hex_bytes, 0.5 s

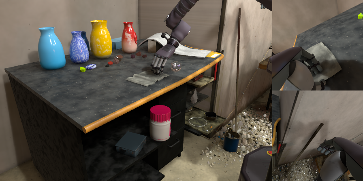R 795 103 1416, 0 100 0, 3 0 100, 114, tips 15 -24 137, 21 109 141, 4 109 141, -13 110 136, -28 111 118. L 103 385 1120, -20 98 9, 66 7 74, 22, tips 15 -23 139, 21 -60 141, 4 -60 140, -13 -61 136, -28 -64 121. Camera 1182, -1 41 91, 100 3 0

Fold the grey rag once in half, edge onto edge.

800800800800800800000800800800800800800800800800800800800800800800800800800800800800E838017AB80080086E7FA8028517FB80386F803800870801
